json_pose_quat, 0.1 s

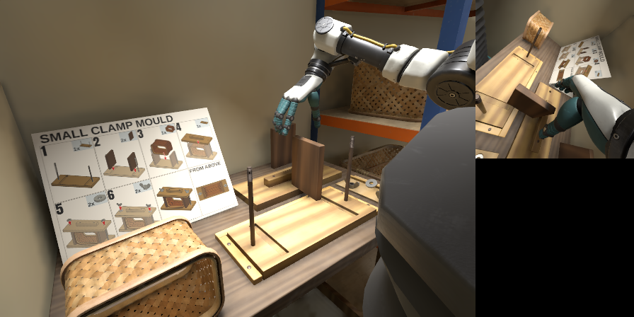R 469 -379 206, 0 0 -100, 34 94 0, 96, tips 15 -11 123, 21 105 125, 4 106 125, -13 106 122, -28 103 103. Base. Camera 120 212 379, 67 -65 -36, -71 -70 -6
{"arm": {"position": [0.469, -0.379, 0.206], "rotation": [0.001, -0.173, -0.985, 0.001], "gripper": 0.096, "thumb": [0.015, -0.011, 0.123], "index": [0.021, 0.105, 0.125], "middle": [0.004, 0.106, 0.125], "ring": [-0.013, 0.106, 0.122], "little": [-0.028, 0.103, 0.103]}, "base": [0.000, 0.000, 0.000]}

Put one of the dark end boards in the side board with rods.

{"arm": {"position": [0.468, -0.379, 0.199], "gripper": 0.075, "thumb": [0.015, 0.005, 0.125], "index": [0.021, 0.093, 0.125], "middle": [0.004, 0.094, 0.125], "ring": [-0.013, 0.095, 0.122], "little": [-0.028, 0.095, 0.107]}}
